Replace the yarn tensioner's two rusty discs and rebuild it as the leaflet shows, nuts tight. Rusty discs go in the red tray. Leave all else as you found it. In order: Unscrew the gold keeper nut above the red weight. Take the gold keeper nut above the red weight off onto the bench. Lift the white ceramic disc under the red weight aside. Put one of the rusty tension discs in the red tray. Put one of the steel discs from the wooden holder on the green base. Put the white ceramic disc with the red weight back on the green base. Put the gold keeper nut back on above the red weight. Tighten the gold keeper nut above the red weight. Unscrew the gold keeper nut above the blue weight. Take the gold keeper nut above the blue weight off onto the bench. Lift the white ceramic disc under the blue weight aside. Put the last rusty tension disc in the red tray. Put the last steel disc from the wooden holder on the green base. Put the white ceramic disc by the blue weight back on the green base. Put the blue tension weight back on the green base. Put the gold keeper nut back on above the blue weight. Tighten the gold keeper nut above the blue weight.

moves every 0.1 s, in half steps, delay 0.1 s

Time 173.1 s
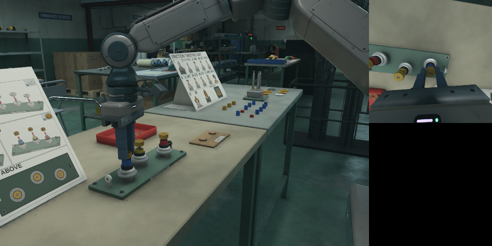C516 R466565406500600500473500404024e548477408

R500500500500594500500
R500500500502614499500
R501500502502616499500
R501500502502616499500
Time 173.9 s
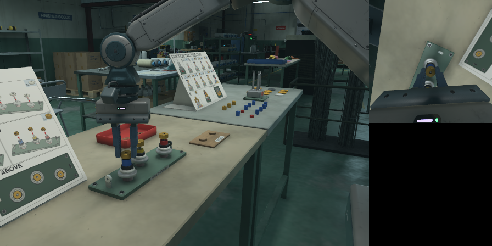C516 R465565406499600500401499510024e545470397

R503500501501616497500
R503502501501614497500
R503502501501614497500
R503502501500616496500
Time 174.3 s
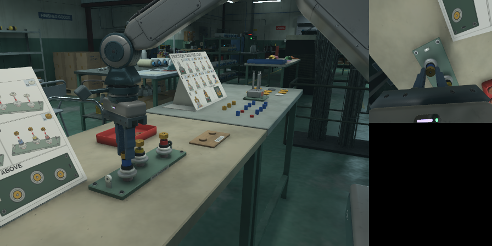C516 R465565406499600500442499582024e543467390

R503502501498616496500
R503502501499616498500
R503502501499616498500e492500477
R503502501499614498500
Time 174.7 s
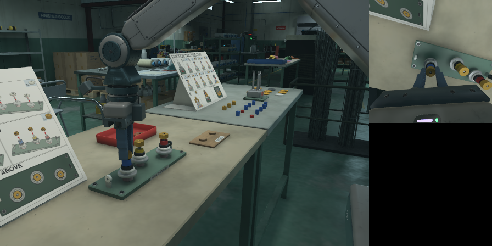C516 R465565406500600500513500599024e540466383

R503502501499614498500
R503502501499616498500
R503502501499616498500
R503502501501614497500
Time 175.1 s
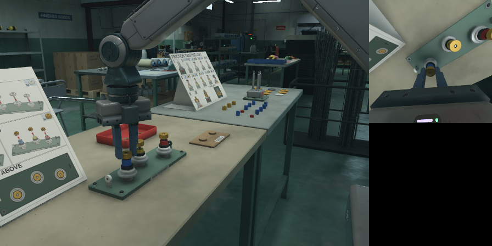C516 R465565406499600500589501546024e538466377

R503502501501614497500
R503502501499616498500
R501502502499616498500
R501502502501616497500
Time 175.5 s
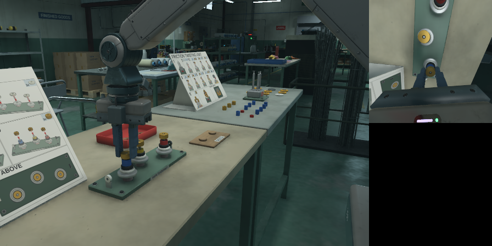C516 R466565406499600500593501463024e536466371

R501502502501614497500
R501502502501614497500
R501502502501614497500
R501502502499604498500
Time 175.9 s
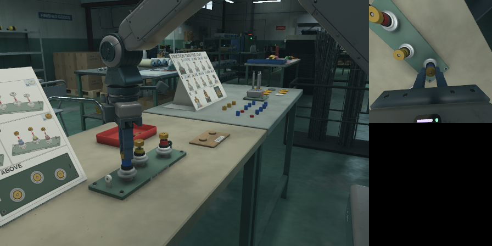C516 R466565406499600500544500410024e533468364

R501502502499590498500
R499502503502570499500
R499502503502552499500
R501502502500534500500
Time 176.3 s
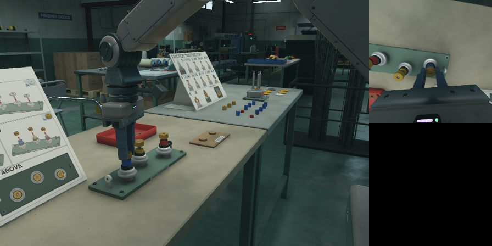C516 R466565406500600500470500405024e530470359

R501502502500522500500
hold
hold
hold
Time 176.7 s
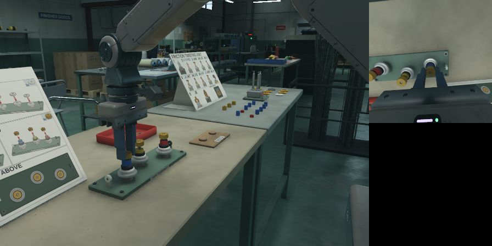C516 R466565406500600500454500411023e530470358

R501500502500500500512
hold
hold
R500502500
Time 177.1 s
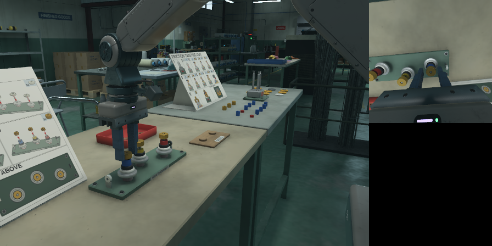C516 R466565406500600500453500412035e530470358

R500488500
R500462500
R503430497
R508404494
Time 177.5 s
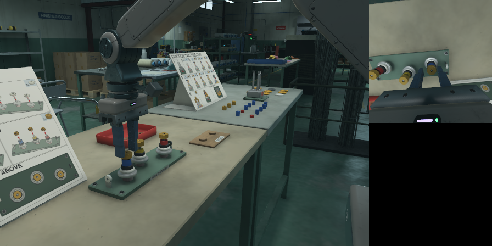C516 R466562406500600500453500412035e531469358

R523394492499500498534
R540398486
R548418480
R546444481
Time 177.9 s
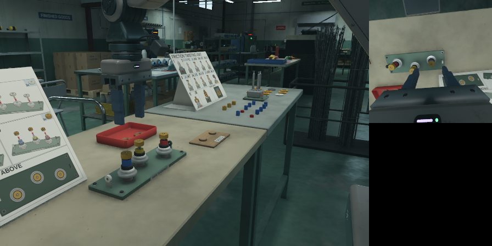C516 R470541404500600500453500412070e540460355

R532470488500500500500
R514490496
hold
hold
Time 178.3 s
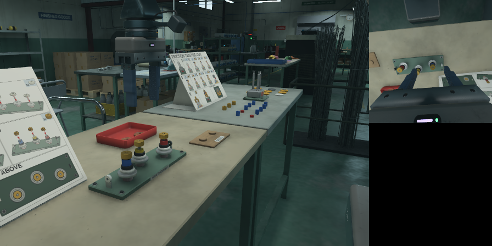C516 R477533401499600500453500412069e548455353

R500500500
hold
hold
hold
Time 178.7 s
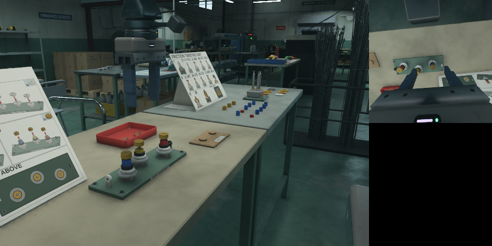C516 R477533401500600500453500412069e548455353

hold
hold
hold
hold
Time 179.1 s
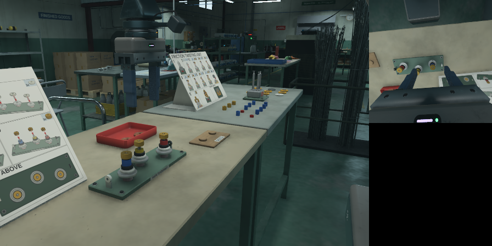C516 R477533401500600500453500412069e548455353

done
